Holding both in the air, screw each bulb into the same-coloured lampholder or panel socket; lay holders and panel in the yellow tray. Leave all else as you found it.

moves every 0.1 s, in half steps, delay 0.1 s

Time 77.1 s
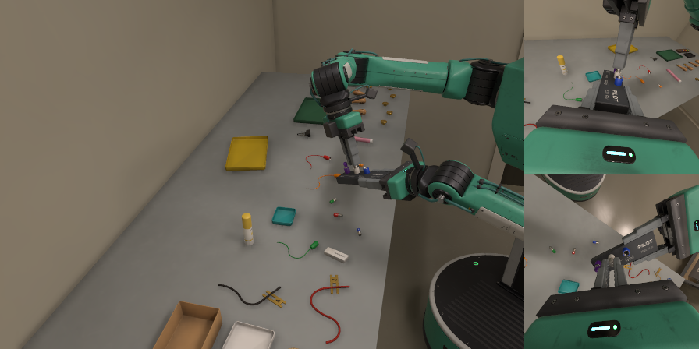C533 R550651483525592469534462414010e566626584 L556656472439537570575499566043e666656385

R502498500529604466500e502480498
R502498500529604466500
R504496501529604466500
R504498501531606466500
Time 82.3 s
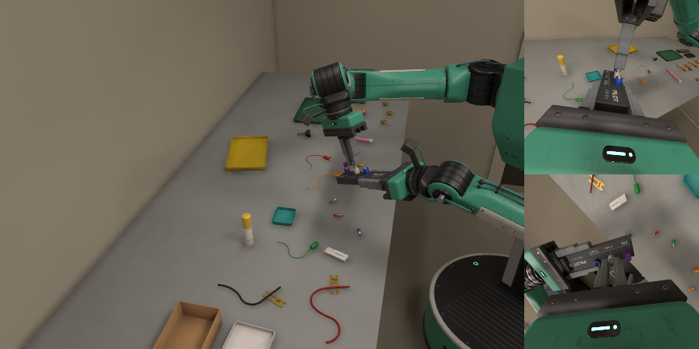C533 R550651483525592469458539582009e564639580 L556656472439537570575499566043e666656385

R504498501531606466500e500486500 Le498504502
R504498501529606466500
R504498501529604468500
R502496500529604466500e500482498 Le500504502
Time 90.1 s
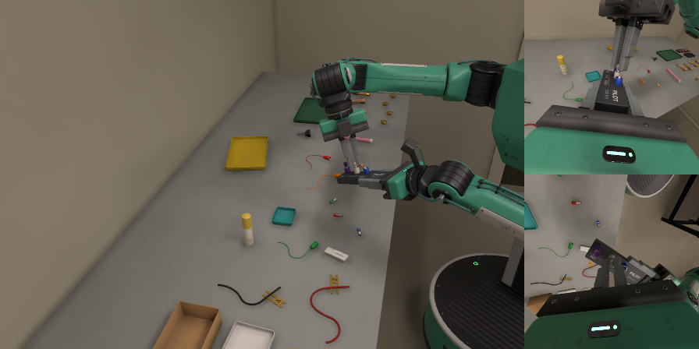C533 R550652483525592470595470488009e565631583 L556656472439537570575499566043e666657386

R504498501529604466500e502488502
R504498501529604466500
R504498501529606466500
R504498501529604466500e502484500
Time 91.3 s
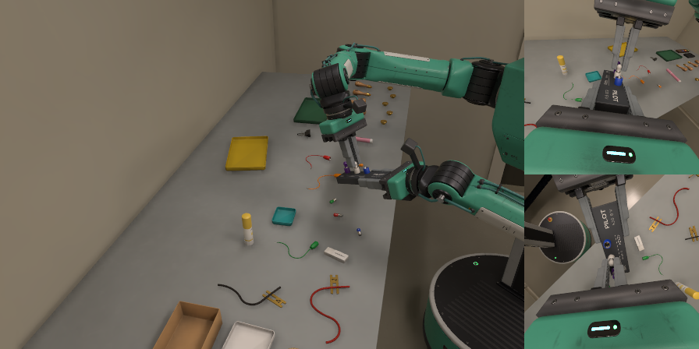C533 R550652483525592470419503441010e566622585 L556656472439537570575499566043e666656386

hold
R504496501500502498492
R504498501505512497500
R502498500514548486500e502488498
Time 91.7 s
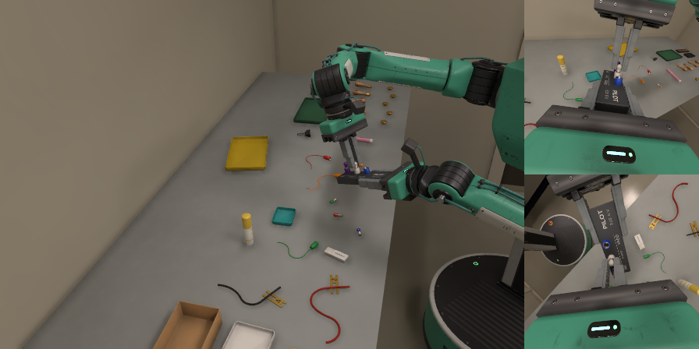C533 R550652483525592470418504444009e566622585 L556656472439537570575499566043e666656385

R502498498522578475500
R502496498515560480500
hold
R502498500502504500500
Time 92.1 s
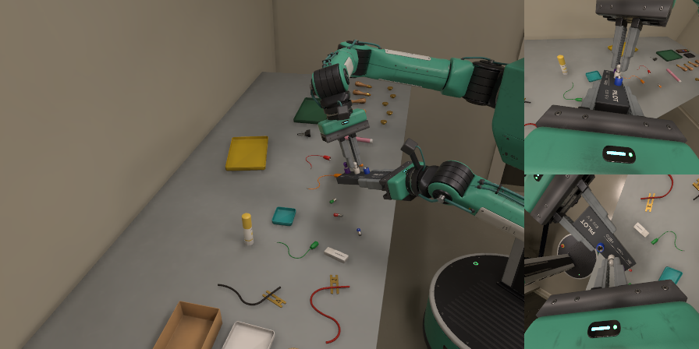C533 R550652483525592470404520480010e567619586 L556656472439537570575499566043e666656385

hold
hold
R504498501500500500513
hold
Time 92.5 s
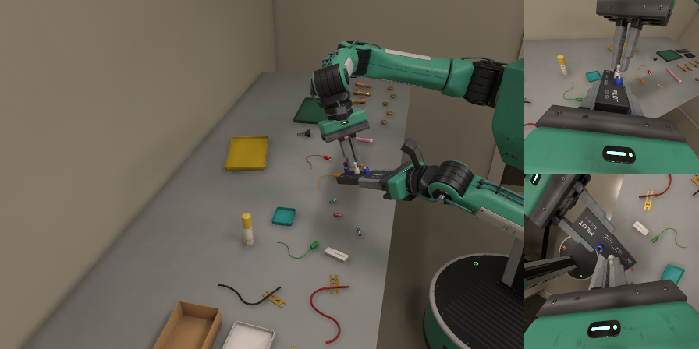C533 R550652483525592470404520482009e567619586 L556656472439537570575499566043e666656385

hold
hold
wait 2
R500488502 L512492488
R497482506502500502500 L522484471
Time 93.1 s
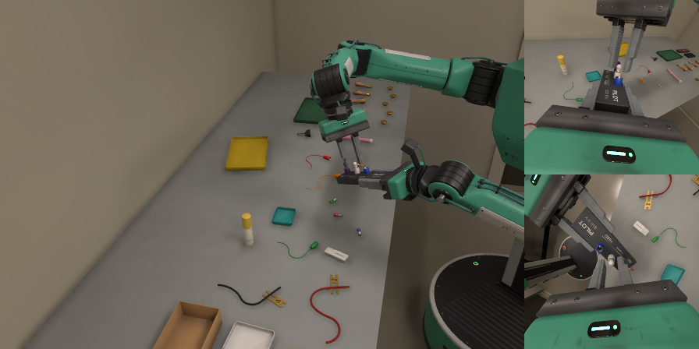C533 R550652483525592470404520482022e567619586 L556656472439537570575499566043e666656385

R497490508505500507500 L540474445e541494465
R497512510512498512500 L553464425e557494456
R497548506521496519500 L561460414e565492453
R500582502529494524500e494498469 L563460410
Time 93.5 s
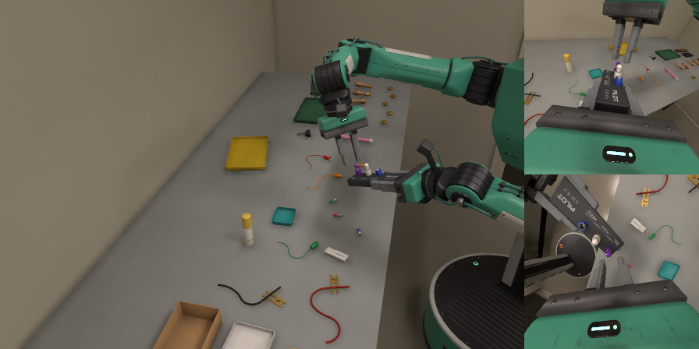C533 R549652485521594474403517482022e567618585 L563651462438537569575500567043e674655379

R504604501531494527500e493504465 L566458408
R508604501527494524500e491512462 L566458408
R514602498520494519500e491522466 L565458410
R521598497512498512500e492528475 L563460412
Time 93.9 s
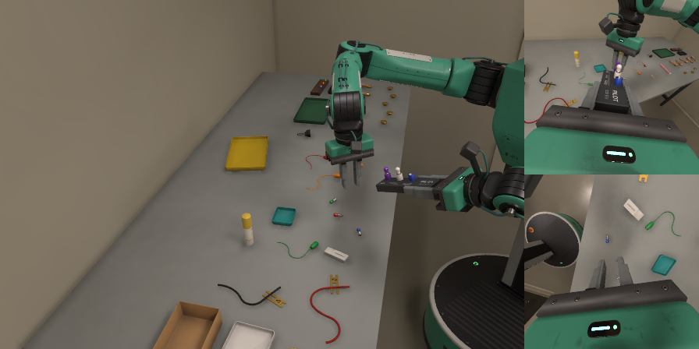C533 R549672485505600494402504480022e566618579 L576643443438537569575499567043e690653369

R527596496e491536477 L563460414
R525584493e492538483 L558462419
R521562495e495526489 L543472439
R514538498 L528482462
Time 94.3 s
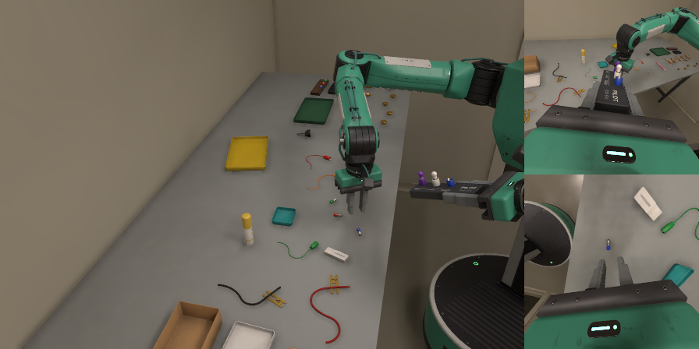C533 R553690484500600500402500479022e564625575 L588636427438537570575500566043e704652364

R506516499 L514490484
hold
hold
R502498502
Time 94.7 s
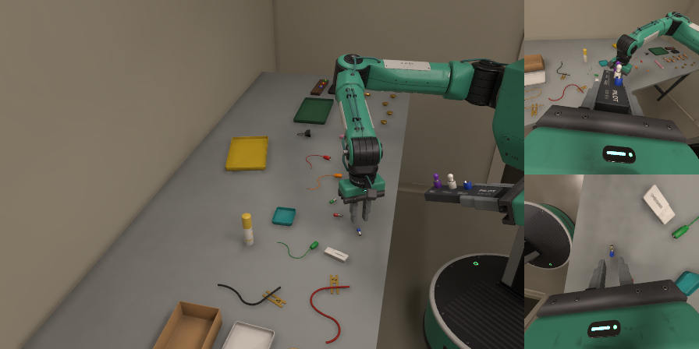C533 R555697483500600500402500479022e564627575 L593633419439537570575499566043e708651363

L502498500
hold
hold
R499500504
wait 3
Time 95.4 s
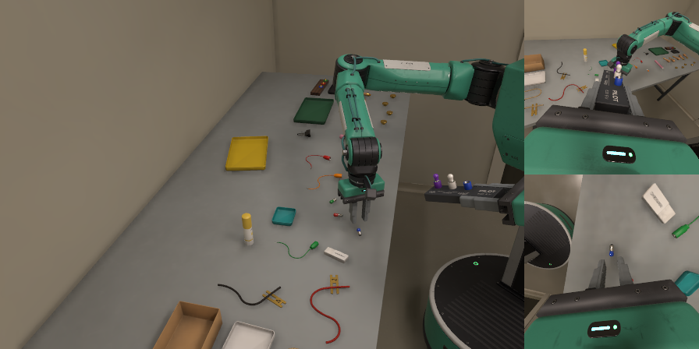C533 R555697484500600500402500479022e564627575 L593633419439537570575499566043e708651363

R502504500
R502512500
R502522502500502500500
R500530502
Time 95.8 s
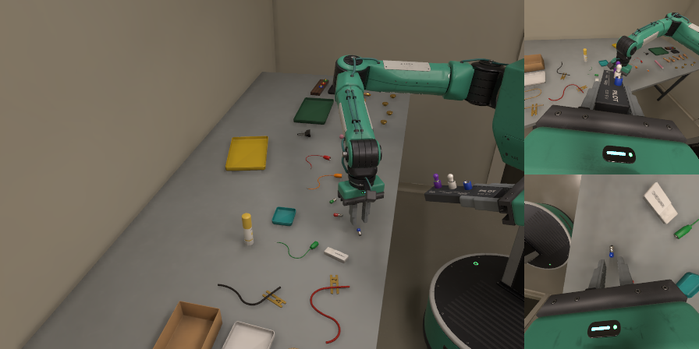C533 R555699484500600500402500479022e564628575 L593633419439537570575499566043e708651363

R500530502500502500500
R502526502
R502516502
R502508500
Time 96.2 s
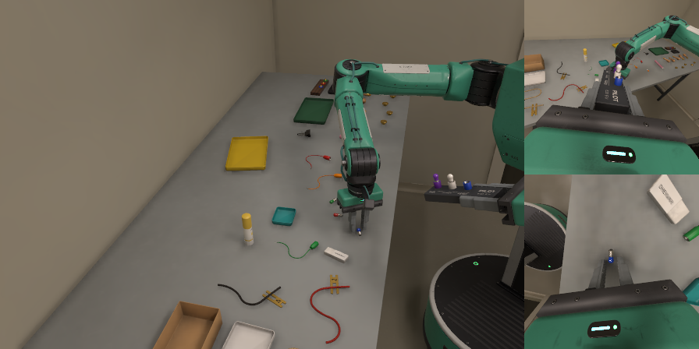C533 R555706484500600500402500481022e564631574 L592633419439537570575499566043e708651363

R502502500
hold
hold
R502498500500500502478
hold
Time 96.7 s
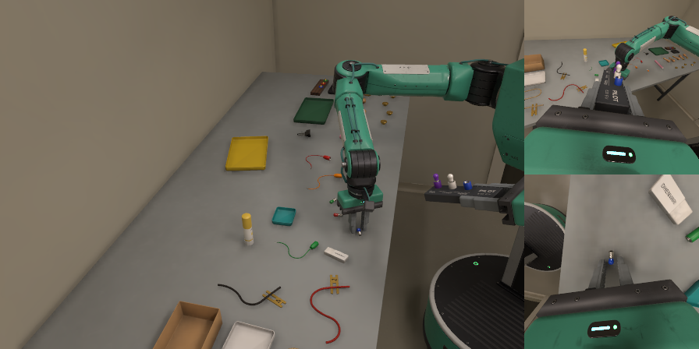C533 R555706484500600500402500481022e564631574 L593633419439537570575499566043e708651363

hold
hold
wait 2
R502482502
R500464502
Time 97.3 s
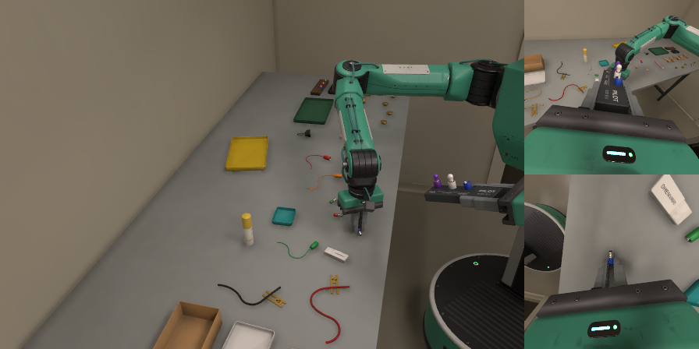C533 R555706484500600500402500481009e564631574 L593633419439537570575499566043e708651363

R498444500495494503500
R496436497490484511500e504470513
R495444493485470520500
R491456491482460528500
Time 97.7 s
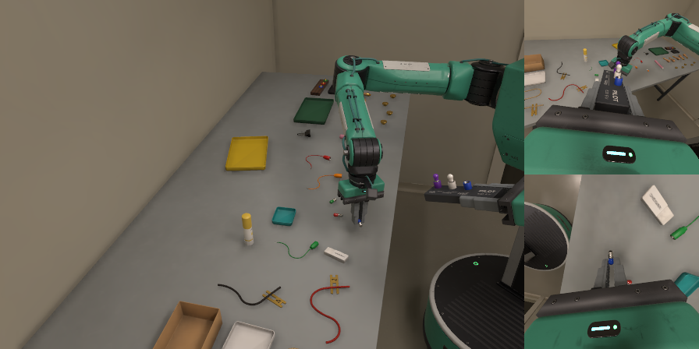C533 R554697483496600497403496476009e564627577 L592633419439537570575499566043e708651363

R489464490481454532500
R487464490483452536500
R489464490484454540500
R491460491486454542500e509490534
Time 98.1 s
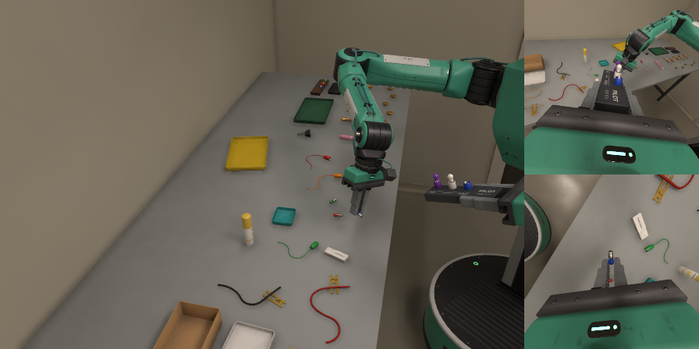C533 R551688481477595480419470449009e566625584 L593633419439537570575499566043e708651363

R493454491488456545500
R495452491492458545500
R495450495495460548500
R495446495495462550500
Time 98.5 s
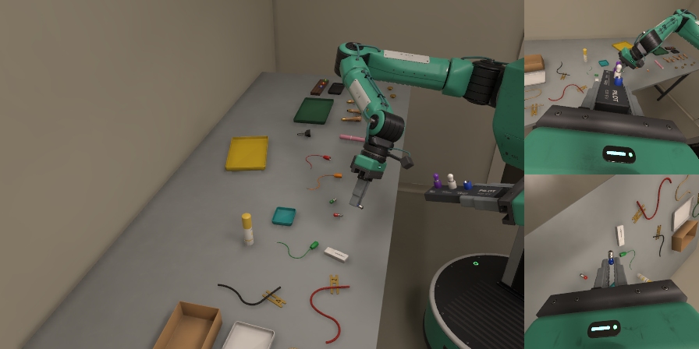C533 R550679479458582462453444431009e568623592 L593633419439537570575499566043e708651363

R498444498497464552500
R502440500500466555500e510494526 L499498504
R504438503502470557500e511492522 L494504515
R504436503502474557500e510492526 L484510530
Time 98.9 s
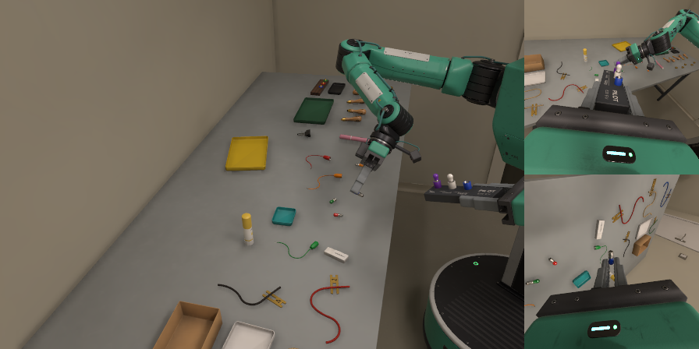C533 R549668478442562447497434425009e570622599 L592633419439537570575499566043e708651363

R507436505504476557500 L466520554
R509430507504480559500 L451528574
R512430512506482559500 L443536587
R514432512508486560500e509496521 L441536591
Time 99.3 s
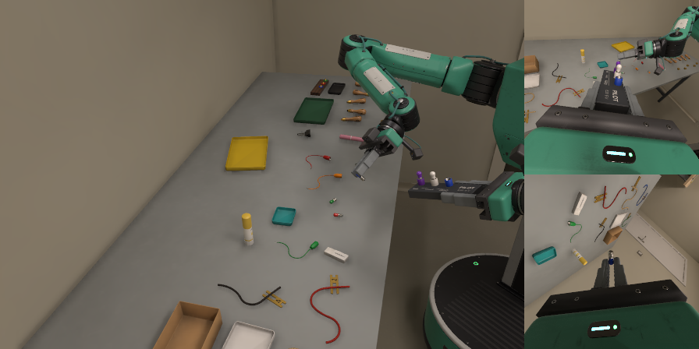C533 R550654479431537437537444426009e573621604 L585637429439537570575499566043e700652365

R516434512508490560500e508494517 L441536591
R515440510506494557500 L441538591
R508464501506496543500 L441538591
R499490490504498529500 L441538591e427506546
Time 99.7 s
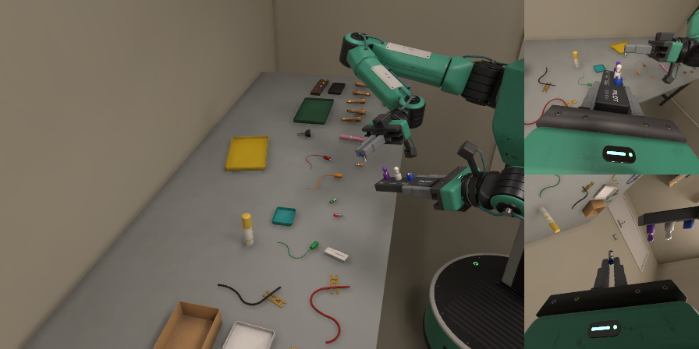C533 R553641482426510433562469428009e575621608 L572645448439537570575499566043e685654372

R494508485 L443536587e431500547
R494514487499500504500 L448534579
R499508492 L461526559
L476514539
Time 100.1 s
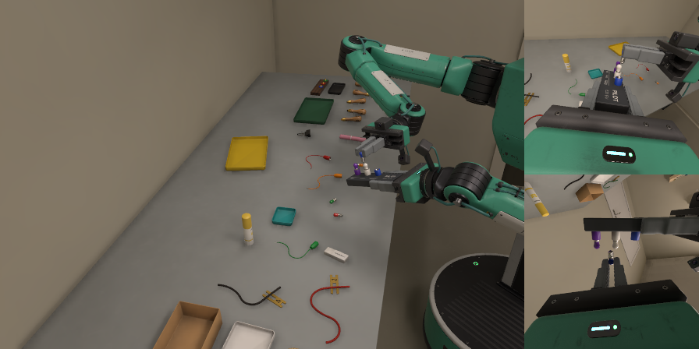C533 R552641480426501433566479428009e573622605 L561653465439537570575499566043e670655382

L492504517
hold
hold
R502498500
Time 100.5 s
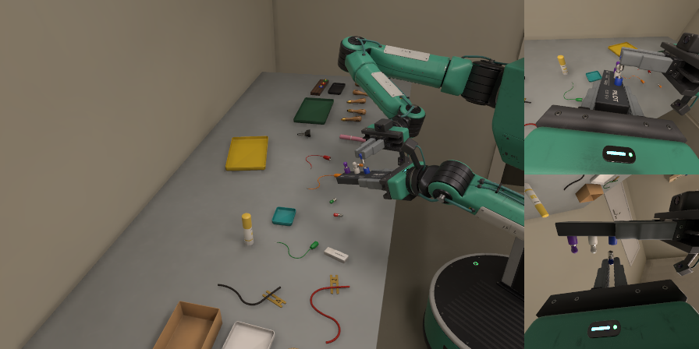C533 R552641479426501433566479428009e573623605 L556656472439537570575499566043e666656385

hold
R504500501498500500500
R504500499496500499500
R507502497494500497500
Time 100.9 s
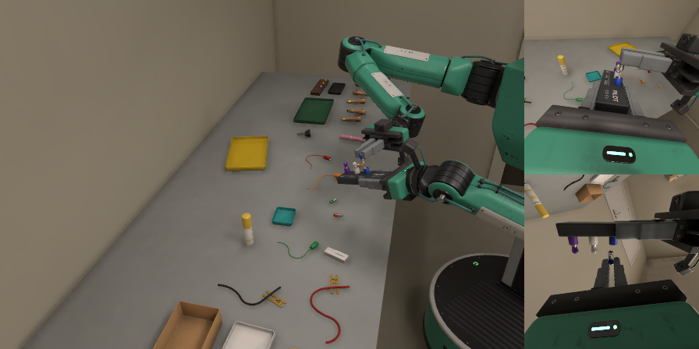C533 R552642479426501433566478428009e573623605 L556656472439537570575499566043e666656385

R509504495492502497500
R509508495494502497500
R507508495496500499500
R507506495
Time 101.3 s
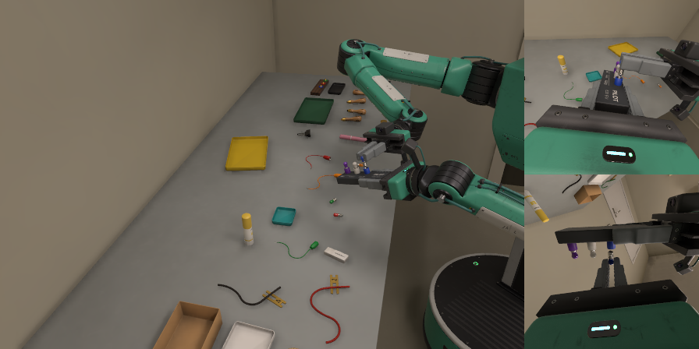C533 R552643478426500433565474428009e572625603 L556656472439537570575499566043e666656385

R507506497
R505504497
hold
R504502499
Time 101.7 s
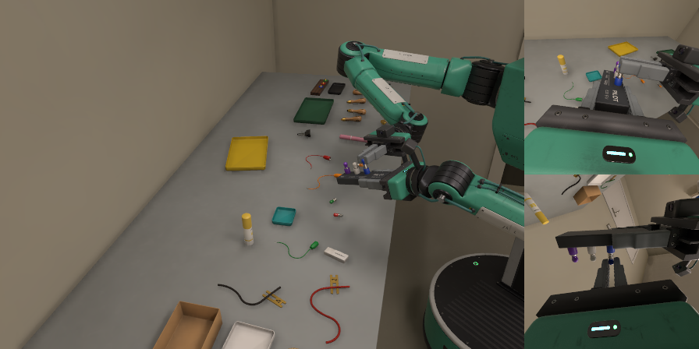C533 R553645478426499433565473429009e571626602 L556656472439537570575499566043e666656385

hold
R502498500
hold
R502498500500500500513
hold
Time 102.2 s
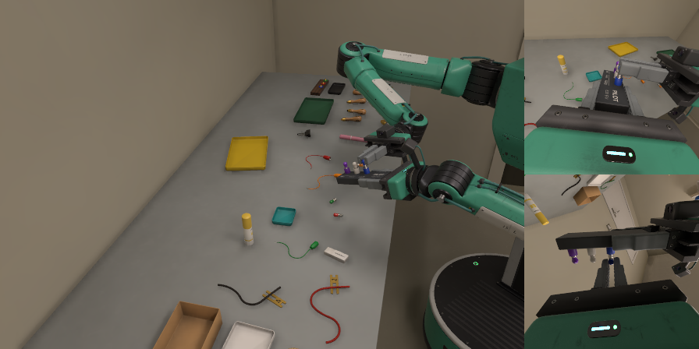C533 R553645478426499433565473429009e571626602 L556656472439537570575499566043e666656385

hold
hold
hold
R504498499505498495500
R504498499510494487500e507480509
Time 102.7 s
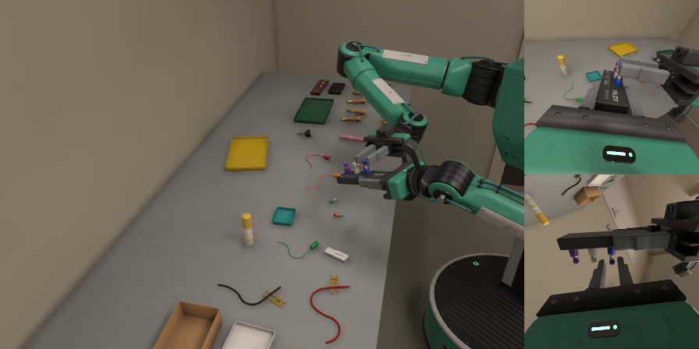C533 R553645478426499433565473429022e571626602 L556656472439537570575499566043e666656385

R504500501520488475500
R504502501530480462500e527444534
R504502501533478456500
R506500501533480456500
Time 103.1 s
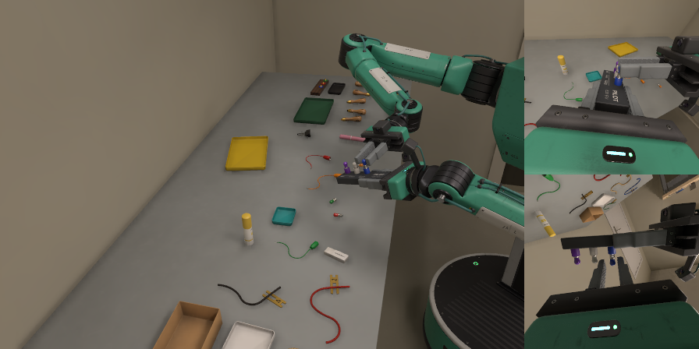C533 R553646478434521428566471431022e574619607 L556656472439537570575499566043e666656385

R506502501532480458500
R506502501530480458500
R504500501530482458500e505458480
R504500499535482456500e486490468
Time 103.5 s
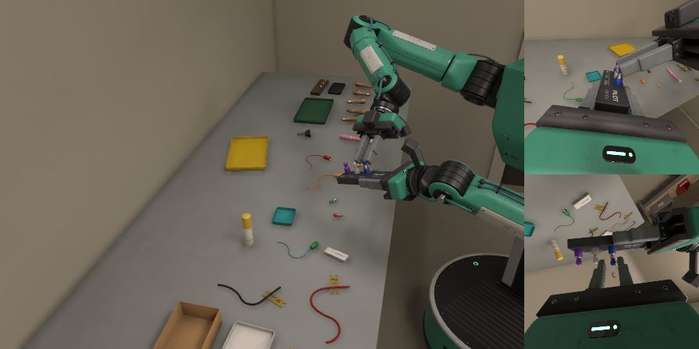C533 R553646478453551428567467433022e579606609 L556656472439537570575499566043e666656385

R506504499539478453500
R510506499542476449500
R510502499542476449500
R512500500541472455500
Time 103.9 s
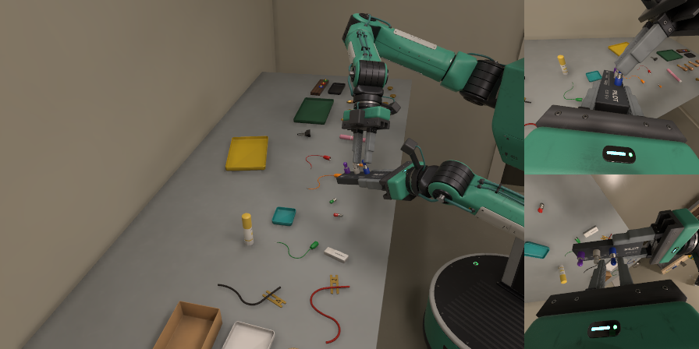C533 R553647478488581443564462433022e576604601 L556656472439537570575499566043e666656385

R510500499535464465500
R508500501520448487500
R504498501501426508500e484516457
R504498501485410522500
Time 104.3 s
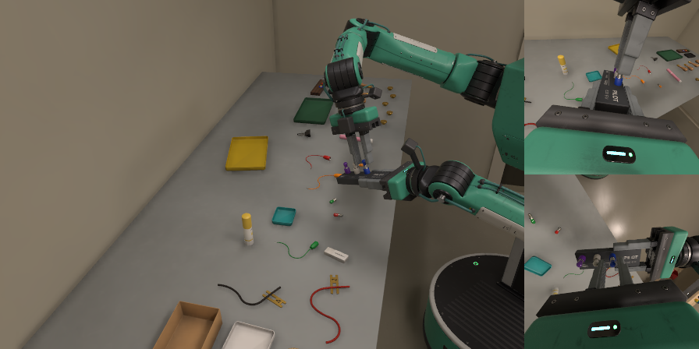C533 R554648478520591464569461439022e571604585 L556656472439537570575499566043e666656385

R504498501477402531500e490524488
R504500501473400535500
R504498499471398534500e491524493 L502498500
R502498498471396534500
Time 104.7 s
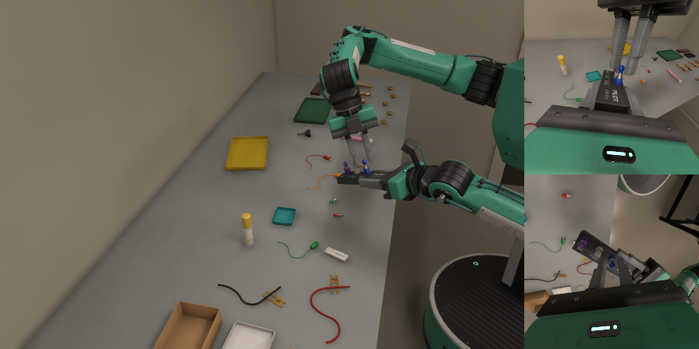C533 R555648478525592469597476509022e569609583 L556656472439537570575499566043e666656385

R502498498471396536500e493524495
R504500501471396536500
R504498501471396534500e493522493
R502498500473398535500
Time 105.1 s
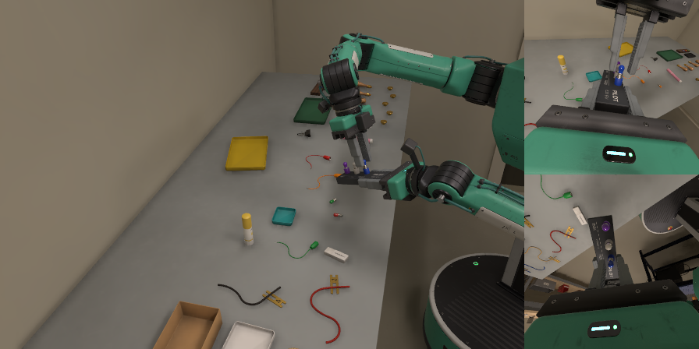C533 R555648478525592469565508575022e568614583 L556656472439537570575499566043e666656385

R502498498473398536500
R504498499471398534500e493522489
R504498499471396534500
R504496499471398534500e495518491
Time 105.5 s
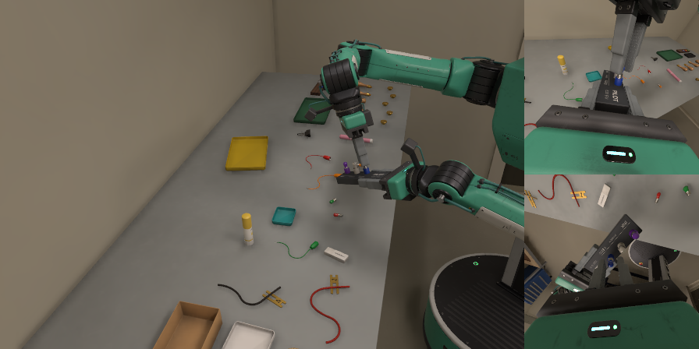C533 R555648478525592469493533594022e566619582 L556656472439537570575499566043e666656385

R504498499473404533500
R504498501480424525500
R502500500485448518500
R502498498493472509500
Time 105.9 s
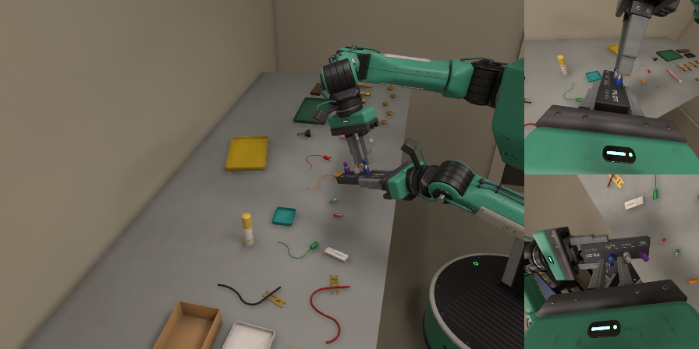C533 R555648478525592469430539560022e565622581 L556656472439537570575499566043e666656385

R504498501497490504500e500496498
hold
hold
hold
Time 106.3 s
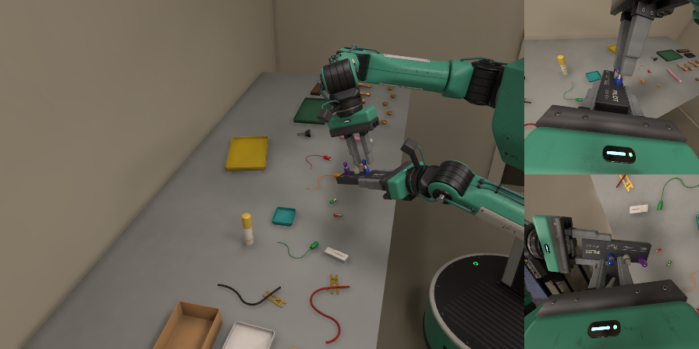C533 R555648478525592469422538549022e565622581 L556656472439537570575499566043e666656385

R502498498
hold
R505498497
hold
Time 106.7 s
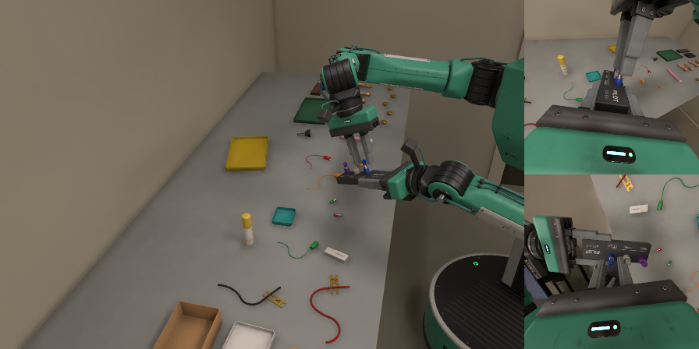C533 R555648478525592469422538550022e565622581 L556656472439537570575499566043e666656385

R503498496
hold
hold
R502496502500502498484
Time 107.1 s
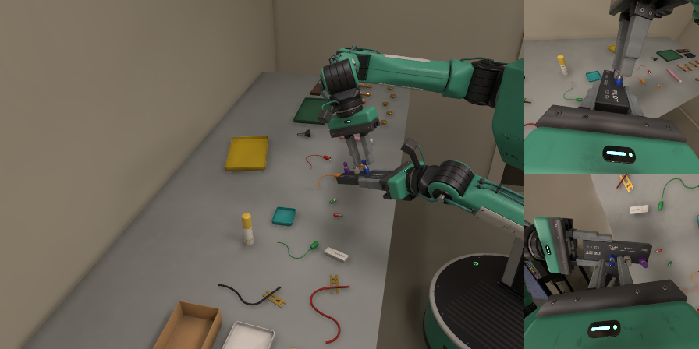C533 R555648478525592469422538550022e565622580 L556656472439537570575499566043e666656385

R502494502505512497500
R502494502514548486500
R502496500524584473500e502486498
R502496500529602468500
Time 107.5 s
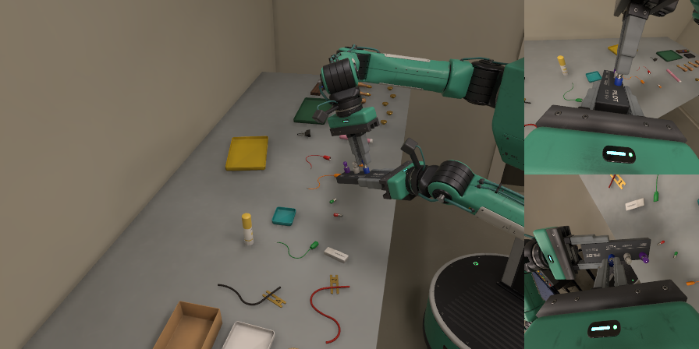C533 R554647478525592469439540569010e566622581 L556656472439537570575499566043e666656385

R502496500529606466500e504478499
R502496500529606466500
R502496500529606466500e504476499
R502496500529606466500
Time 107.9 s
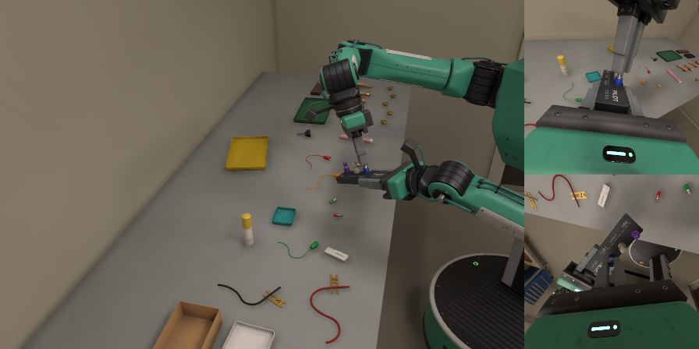C533 R554648478525592469514528595010e566618582 L556656472439537570575499566043e666656385

R504496501529606466500e505476497
R502496500529606466500
R502496500529606464500e507474495
R502496500529606464500
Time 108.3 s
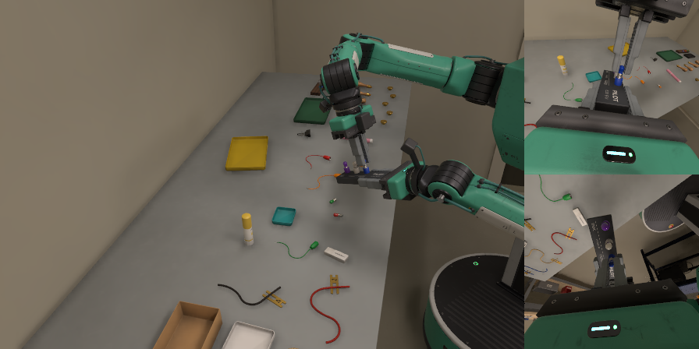C533 R554648478525592469581498559009e568613582 L556656472439537570575499566043e666656385

R502496500531606466500
R502496500531606466500e507474495
R502496500529606466500
R504496503529606466500e508472497
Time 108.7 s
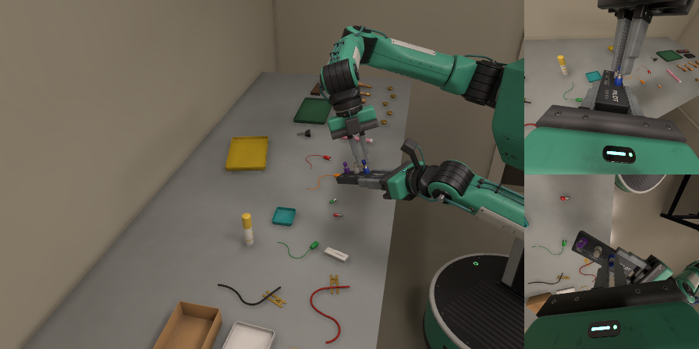C533 R554648478525592469594469483009e569608582 L556656472439537570575499566043e666656385

R502496502529606466500
R502496500529606466500e511470493
R502496500529606466500
R502496500529608466500e511468492
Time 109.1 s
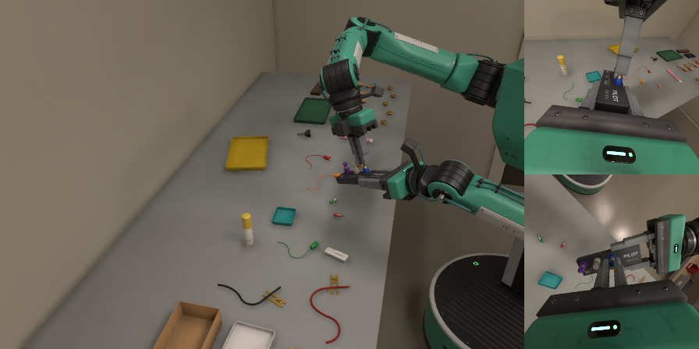C533 R554648478525592470553461425009e571602582 L556656472439537570575499566043e666656385

R502496500529608466500
R502496502527606465500
R502496502527606465500
R502496500529608466500e503492492
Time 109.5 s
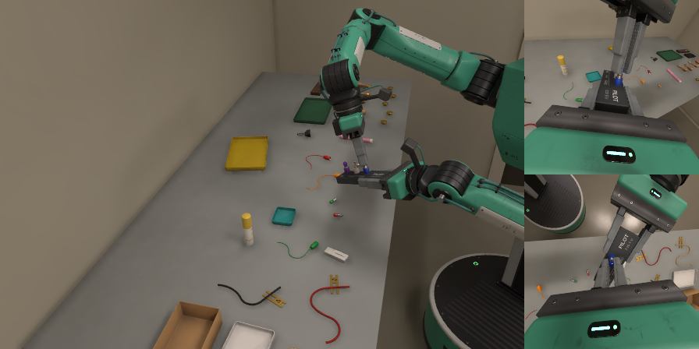C533 R555648478525592469465479409009e574596582 L556656472439537570575499566043e666656385

R502496500529606466500e499500494
R502496500529606466500e499502494
R502496502529606466500e499498494
R502496502529606466500
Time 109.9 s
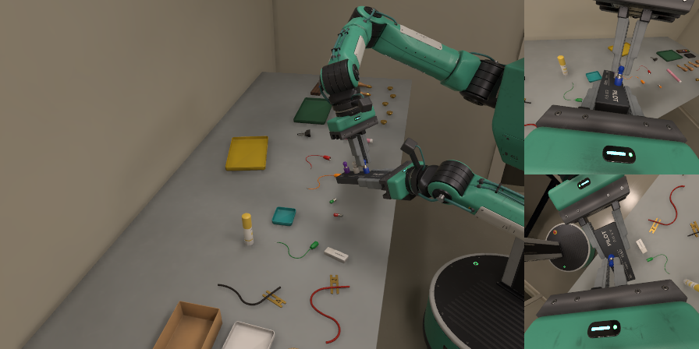C533 R555648478525592469413507450009e575594581 L556656472439537570575499566043e666656385

R502496500527600467500
R502496500517564480500
R502496500507524493500
R502496502502504500500
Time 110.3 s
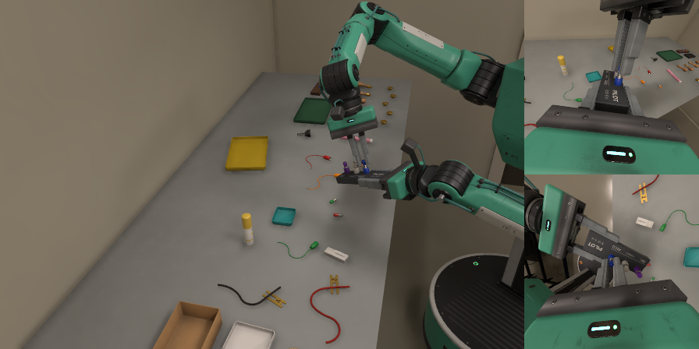C533 R555648478525592469407531517009e576591581 L556656472439537570575499566043e666656385

hold
hold
R502496500500496502510
R502496500495486505500
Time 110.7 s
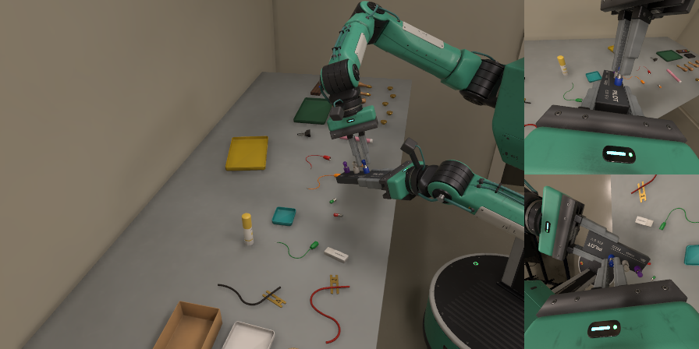C533 R555648478525592469407531518013e576591581 L556656472439537570575499566043e666656385

R502498500486450516500e492514497
R504500501478412529500
R504498501473394535500
R504498499471390536500e482538499
